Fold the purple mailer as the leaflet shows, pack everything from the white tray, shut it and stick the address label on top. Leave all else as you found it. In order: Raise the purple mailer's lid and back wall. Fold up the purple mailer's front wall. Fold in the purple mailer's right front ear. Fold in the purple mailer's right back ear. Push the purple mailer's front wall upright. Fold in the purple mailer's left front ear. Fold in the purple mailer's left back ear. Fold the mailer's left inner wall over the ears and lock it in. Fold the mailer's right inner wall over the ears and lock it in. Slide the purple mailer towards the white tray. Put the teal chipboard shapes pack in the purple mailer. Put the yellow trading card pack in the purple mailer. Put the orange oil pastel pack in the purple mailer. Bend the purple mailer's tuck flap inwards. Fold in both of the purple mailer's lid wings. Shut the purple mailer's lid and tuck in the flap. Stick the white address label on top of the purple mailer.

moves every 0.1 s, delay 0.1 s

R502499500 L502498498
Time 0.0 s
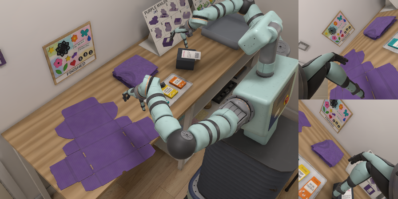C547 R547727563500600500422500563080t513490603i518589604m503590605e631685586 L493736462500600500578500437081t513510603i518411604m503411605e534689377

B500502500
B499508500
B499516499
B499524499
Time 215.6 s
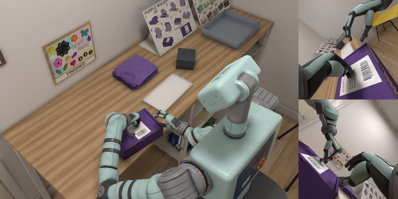C547 R522764465438562548450422538029t512518605i518560605m503560605e627766470 L494773460511598518448521417000t512446597i517464600m504466600e474749363

R513492533497487494500 L511488485t503489493i500509494m500502499
R512492533497487494500 L515494481t502496499i500505497m499499501
R512492533496487493500 L513502483t500502503i502500499m498496502
R512492533496487493500 L506509491t500510505i503495501m498493503
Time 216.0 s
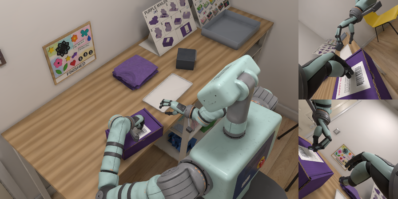C547 R528761480436571531436429530029t512518605i518560605m503560605e638742492 L500771454511598518448521417000t509447598i516464600m504465600e473750358

R509494525497490495500 L501510498t501514506i504493501m498492503
R505496512 Lt500515506i502493501
R502498502500499499500 L500500499t499512504i501495500m499496502
R500499499 Lt498510504i501496501
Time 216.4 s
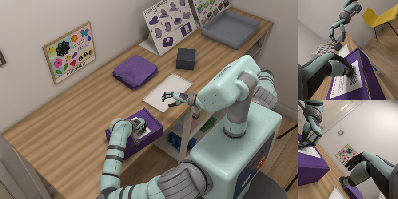C547 R530760486437574523430433526029t512518605i518560605m503560605e642729497 L500774454511598517448521417000t512451601i519459600m503461601e474751357

hold
Li502497502
hold
R500499498 L499499498m500497501
hold
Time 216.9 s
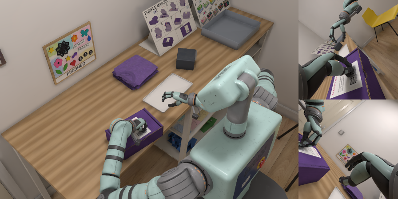C547 R530760486437574523430433526029t512518605i518560605m503560605e642729497 L500774453511598517448521417000t512452602i521458601m503461602e474751357

hold
Lt497509503
hold
Rt500497500i500503501m500503501 L500496499t498503501i500502499m500499500
Rt500491500i500509501m500509501 L497480497t498512504i500497502m499492503
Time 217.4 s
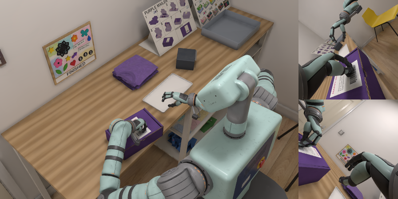C547 R530760486437574523430433526029t512518605i518560605m503560605e642729497 L499774453511598517448521417000t512452602i521458601m503461601e474750357

Rt500488500i500512500m500512500 L491464494501500500500t498525505i500482504m500478504e487485500
L476468488502499499500t498536505i500472504m500470504
L461479481502498498500t499539503i498472502m500476502
L454485477503497498500m501483500
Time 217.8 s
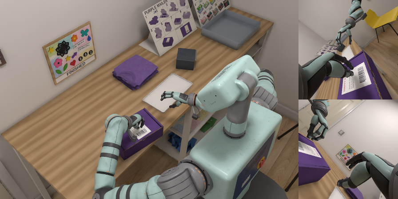C547 R530760486437574523430433526051t512508605i518572605m503571605e642729497 L492762450512597519449523417024t511475607i521439605m503439605e468744352

L454486476503497498500
L454486477503497499500t501506498i499498500
L454486478502497499500e496491482
L455485478502498498500t502501499i499500501
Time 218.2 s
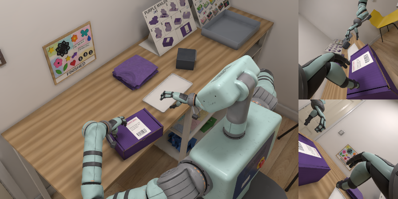C547 R530760486437574523430433525054t512506605i518573605m503572605e642729497 L471756440513596524454528416053t511493605i519428604m503427605e465739341

L458487479503498498500m500500501
L475492487t501500500
L493496495m500501500
L500498499
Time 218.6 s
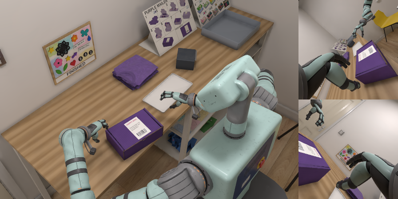C547 R530760486437574523430433526054t512506605i518573605m503572605e642729497 L457752433515595528456532416054t513494605i518428605m503427606e464736337

hold
hold
hold
hold
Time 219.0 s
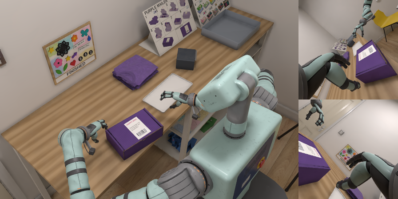C547 R530760486437574523430433526054t512506605i518573605m503572605e642729497 L457752433515595528456531416053t513494605i518428605m503428605e464736337

hold
hold
hold
hold
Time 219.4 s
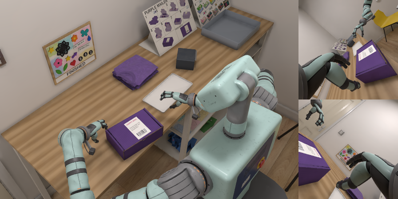C547 R530760486437574523430433526054t512506605i518573605m503572605e642729497 L457752433515595527456531416053t513494605i518428605m503428605e464736337

hold
hold
hold
hold
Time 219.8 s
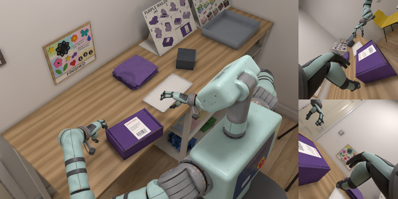C547 R530760486437574523430433526054t512506605i518573605m503572605e642729497 L457752433515595527456531416053t513494605i518428605m503428605e464736337

done
